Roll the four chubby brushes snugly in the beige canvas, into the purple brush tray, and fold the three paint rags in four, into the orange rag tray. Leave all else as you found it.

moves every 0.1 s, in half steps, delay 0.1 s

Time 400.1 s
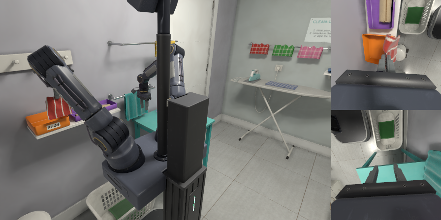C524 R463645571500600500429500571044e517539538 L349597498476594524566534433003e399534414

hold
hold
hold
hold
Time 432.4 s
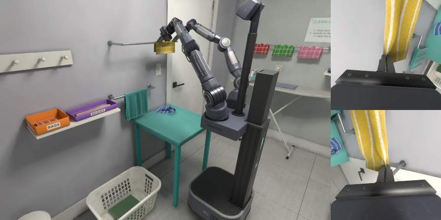C524 R520530696440558556458418539002e621533640 L487530660440557556542582461003e545534562

R532462472 L532464472
R529466473 L529466473
R529466473 L528466475
R532464472 L530464471
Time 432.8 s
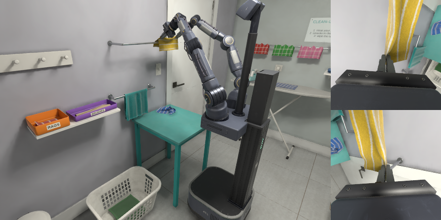C524 R527521690440557556458418539002e626529637 L494521654440557556542582461003e548530558

R532464470 L530466471
R534472467498500499500 L534474467498500499500
R537482464497500497500 L538482462497500497500
R542490459495500496500 L542488459497500497500
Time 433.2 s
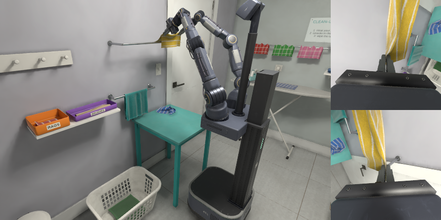C524 R533515684440558556458418540002e631526634 L500515648440558555542581460003e551527553

R540494456497500497500 L542494457497500497500
R539502456497500497500 L539502456497500497500e501488452
R535510454497500497500 L535510454497500497500
R530520456495500496500 L528522455495500496500
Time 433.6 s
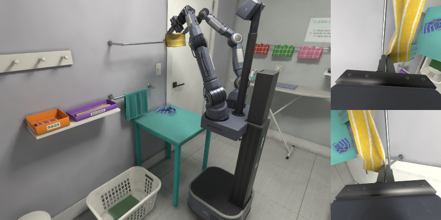C524 R540515676442560555456420541002e638524632 L508515640442560554544580459003e552524545

R522530459495500496500 L522530459495500496500
R512540466497500497500 L514540467497500497500
R506544472497500497500 L506544472498500495500
R503528484 L503530482
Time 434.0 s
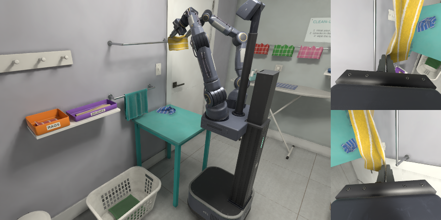C524 R545522667443563553454423543002e647522630 L512522631443563553546578457003e553522531

R502510494
R503500499
hold
hold
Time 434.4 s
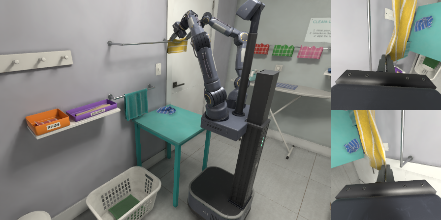C524 R545525666444564552453423544002e648522630 L512525630444564552547577457003e553522530

hold
R502496496
hold
hold
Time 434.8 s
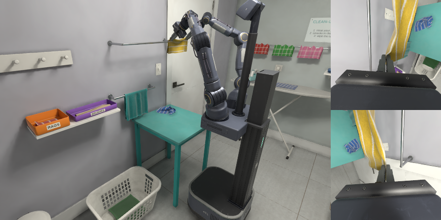C524 R545525666444564552453423544002e648522630 L512525630444564552547577457003e553522530

hold
Re497504507 L501500498
R503506499e497512507 L501508498e497510501
R503520499e498522504 L501520498e497522501
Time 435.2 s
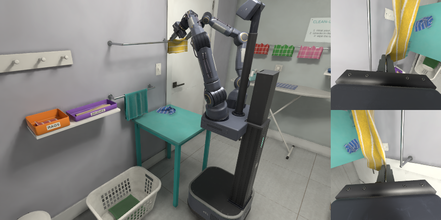C524 R545524666444564552453423544002e647523630 L512525630444564552547577457003e553522530

R501534498e497534501 L503532497e499534502
R502544496e500542500 L503542497e500540500
R503554497e504544500 L503554497e500544496
R503552499e504544500 L501554498e500544496
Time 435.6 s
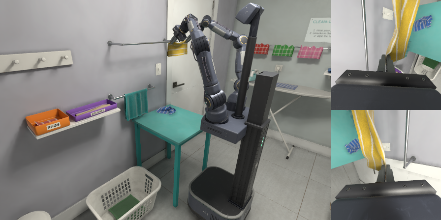C524 R545531666444564552453423544002e648529631 L512532630444564552547577457003e553529529

R503544499e500544500 L501544498e500542500
R503540499e497542501 L503538499e499542502
R503536499e496542500 L503536497e498542504
R503540499e497542501 L502540496e499542502
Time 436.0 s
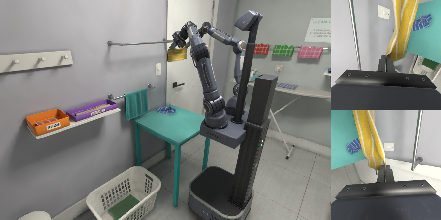C524 R545543666444564552453423544002e648540631 L512543630444564553547577457003e553540529

R502540496e497542501 L501542498e499542502
R502538496e497542501 L501540498e499542502
R502540496e497542501 L503540499e499542502
R503538499e498542499 L503538497e501542503
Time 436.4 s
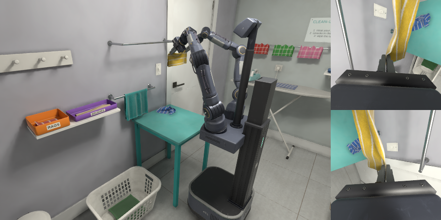C524 R545552666444564552453423544002e648549631 L512552630444564552547577457003e553549529

R503540499e498544499 L503540499e499544502
R503538499e497542501 L501536498e498542504
R501530498e493542501 L501530498e499542506
R501518498e491530501 L503518497e499530506
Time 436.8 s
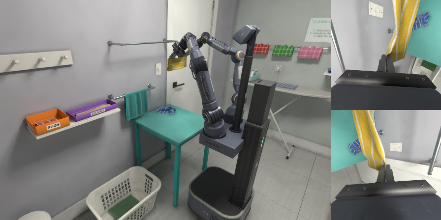C524 R545561666444564552453423544002e648559631 L512561630444564552547577457003e553558529

hold
hold
L501500498
R503500499
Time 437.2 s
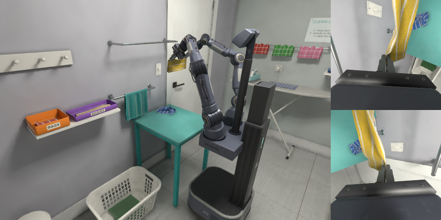C524 R545562666444564552453423544002e647560631 L512562630444564552547577457003e553560530

hold
hold
hold
hold
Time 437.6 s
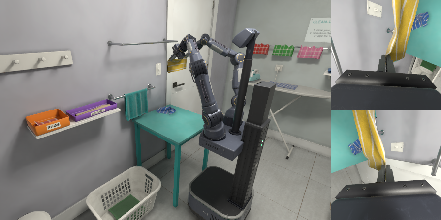C524 R545562666444564552453423544002e647560631 L512562630444564552547577457003e553560529

hold
hold
R494516493499500497500 L494516493498500499500
R486532487497500497500 L484532487497500497500
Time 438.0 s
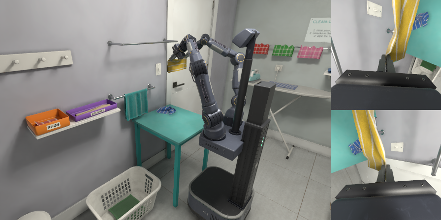C524 R545562666444564552453423544002e647560631 L512563630444564552547577456003e553560529

R477546483495500496500 L477544483495500496500
R473550482495500496500 L475550483495500496500
R470556483495498496500 L470556485495500496500
R468562484497498497500 L465560485495500496500
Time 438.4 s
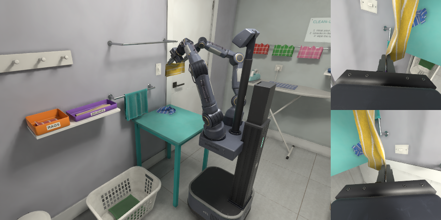C524 R540571663446567551451426546002e645560631 L507571627446567550549574454003e552560526

R462568486497500497500 L461568485495500496500
R458570486495500496500 L458570486497500497500
R455574489496500494500 L455572487497500497500
R452578490495500496500 L452578490495500496500
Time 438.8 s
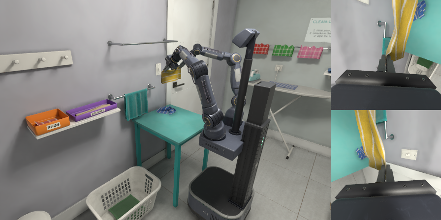C524 R532585660448570548449429548002e639562633 L499585625448570548551571452003e551560523

R451580492497500497500 L449580493495500496500
R450580494497500497500 L450580496495500496500
R449582498497500497500 L447582497497500497500
R448584499495500496500 L448584499497500497500
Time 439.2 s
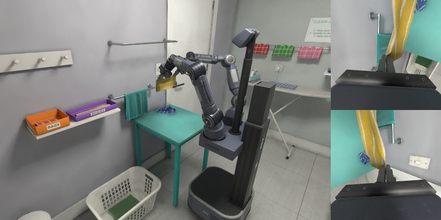C524 R521603659450573547446432550002e628565635 L487603623450573546554568450003e547562524

R447584501495498496500 L447584501495500496500
R448586504495498496500 L449586502495500496500
R452586505497500497500 L451584503497500497500
R455582504497500497500e442542512 L455584504497500497500
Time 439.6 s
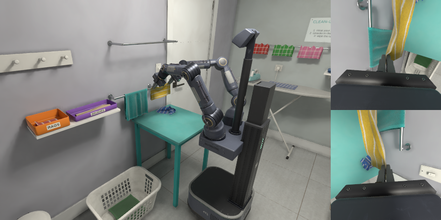C524 R509621659453577544444436552002e615571637 L475622624452576544556565448003e540566529

R456584505497500497500e442548514 L456586505495500496500
R460584507495500496500 L458584506495500496500
R468580508 L463578504497500497500
R473578508497500497500 L470576504497500497500
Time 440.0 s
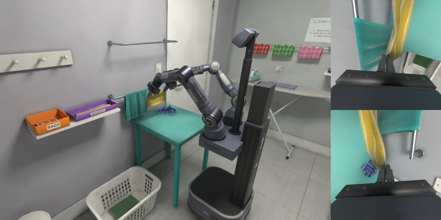C524 R499640661455579542442439554002e603581639 L466640625455579542558561446003e531572536

R478576506495500496500 L476574505495500496500
R481570505495500496500 L481570505495500496500
R488564503497500497500 L486564503497500497500
R492562503497500497500 L491562501497500497500
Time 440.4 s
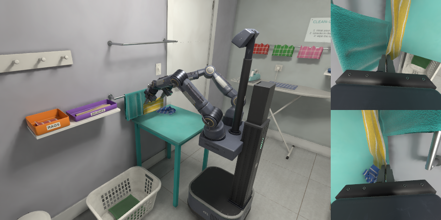C524 R493656662458582539440442556002e595589640 L459656626457581539559558444003e524579542

R497552501497500497500 L497552501497500497500
R500544500495500496500 L500544500495500496500
R502524501 L501524498
hold
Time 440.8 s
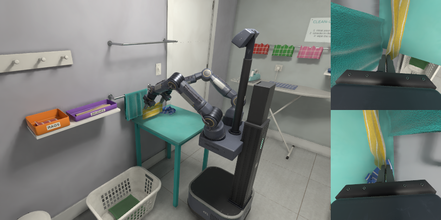C524 R492668663460584538439445557002e590595641 L458668627460584537561555443003e520584545

hold
hold
hold
hold
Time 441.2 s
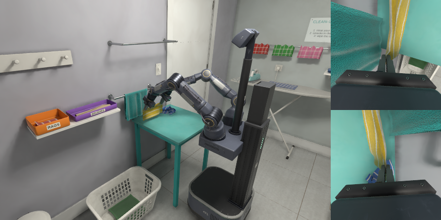C524 R492669663461584537438446557002e590596641 L458670626460584537561554443003e520585546

L501498503
R504500502
hold
hold
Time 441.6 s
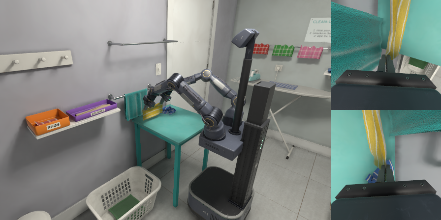C524 R492670663460584537438446557002e590596641 L457670627460584537561554443003e520585546

hold
hold
hold
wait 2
R499518502 L501518503
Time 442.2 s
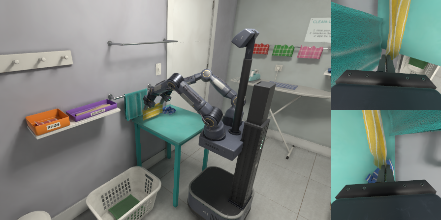C524 R492670663461584537438446557002e590596641 L458670627460584537561554443003e520585546

R499538502 L501538503
R509542495498500499500 L509540495498500499500
R519534486497500497500 L519530486497500497500
R526524481495500496500 L524524480495500496500
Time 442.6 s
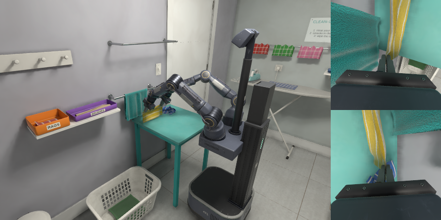C524 R492676663461584536438446558002e589598642 L458676627461584536561554442003e518587548

R524524480494500493500 L525526478494500493500
R526528481e502506510 L526528481
R527532477495500496500e503504508 L527532479495500496500
R529532478 L527532479
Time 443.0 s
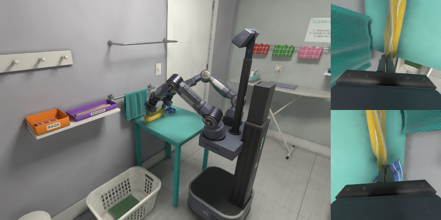C524 R497682659464587534436451559002e589598643 L462682622464587534563550441003e519587547

R527530479497500497500 L527530479497500497500
R527532479497500497500 L527530479497500497500
R527532477495500496500 L527530477495500496500
R527532479495500496500 L528530480495500496500
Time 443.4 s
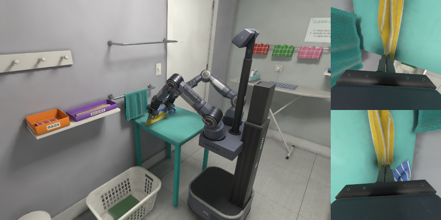C524 R503690654466589532435454561002e590597642 L468690617466589531565546439003e519586548

R527530479497500497500 L527530477497500497500
R527530479497500497500 L527530479497500497500
R527530477497500497500 L527530479497500497500
R524524480497500497500 L523524482497500497500
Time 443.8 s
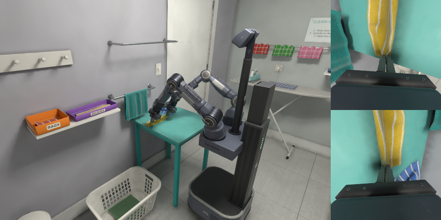C524 R507696650468590530434457562002e589597642 L473696613468590529566543438003e520586549

R521518483 L521518483
R520514485499500497500 L520514485498500499500
R519514486 L520514485498500499500
R512508492498500499500 L513508490
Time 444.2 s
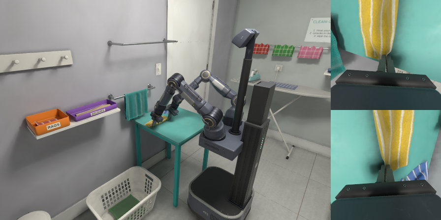C524 R512701645470591528433459562002e589597640 L478701609470591528566541438003e521586551

hold
hold
hold
hold
R503496499500500500510 L503496499500500500510
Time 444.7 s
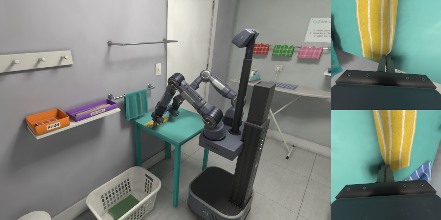C524 R513702645471592528433460562002e589597640 L478702608470591528567541438003e521585552

R503494499500500500520 L504494500500500500520
R503494497 L504494500
R505494498500500500531 L504494500498500499531
R503494497498500499500 L503494497
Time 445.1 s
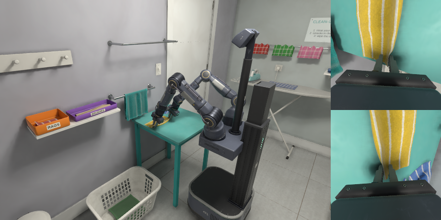C524 R513701644471592528433460562029e589597640 L479701608470592527567540437031e521585551

R503494499498500499515 L503494497498500499513
R503494499 L503494497
R503492497498500499500 L503492499499500497500
R503476497494500493500 L503476499494500493500
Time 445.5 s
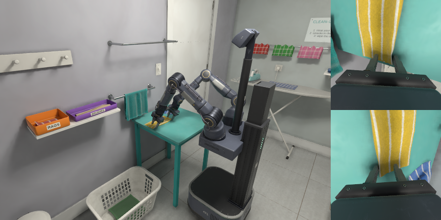C524 R513700644471592526433461563044e590596641 L479700608471592526567539437044e521585550

R504460500488500486500 L502460496488500488500
R504452500485500485500 L503450497487500486500
R505456498487500486500 L504454500487500484500
R503470497491500490500 L504470500
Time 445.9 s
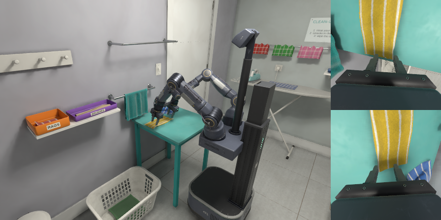C524 R514691644481597518429474566044e593596645 L479691607481597518570526434044e519584543

R503488499497500497500 L504490500497500497500
hold
hold
R501496503499514502500
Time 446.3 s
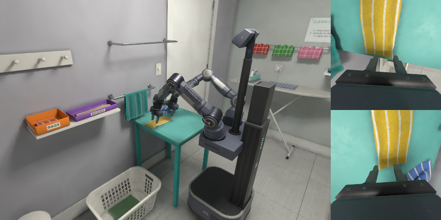C524 R514690644483597516429476566044e593596645 L480690607482597516571524434044e519584543

R502490505497530503497
R503488508495538502500
R505486509495540502500e498500499
R504486511497540503500
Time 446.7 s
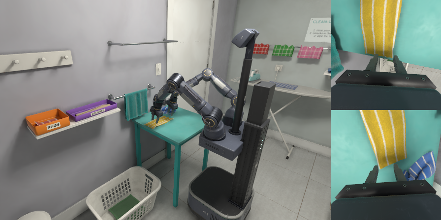C524 R514688645485597517448477582041e592595644 L480690607482597516571524434044e519584543

R504486511497538503500
R503486512495536502500
R503486514495538502496
R504486517495538502500
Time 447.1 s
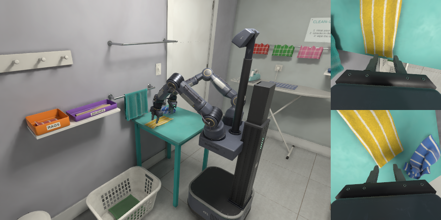C524 R515686647488598518470479593037e592595643 L480690607482597516571524434044e519584543

R504486517497538503500
R504488521497538503500
R504490521497538501500
R501492522495536502500
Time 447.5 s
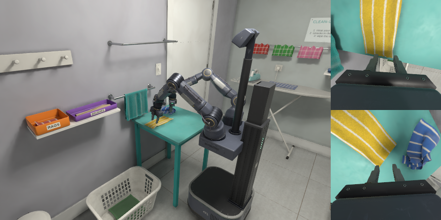C524 R515683652492598518501482598037e592594642 L480690607482597516571524434044e519584543

R501492522495536502497
R502494525497538503500
R503496523497538503496
R500498524495538502500
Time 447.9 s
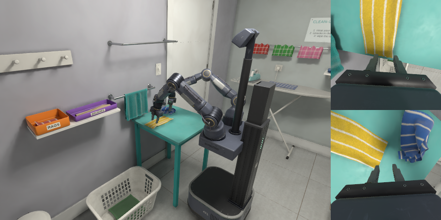C524 R515682656495598517526485596037e591595643 L480690607482597516571524434044e519584543

R500500524495536502497
R502502525497538503500
R502502525497538503500
R500504524496538500500
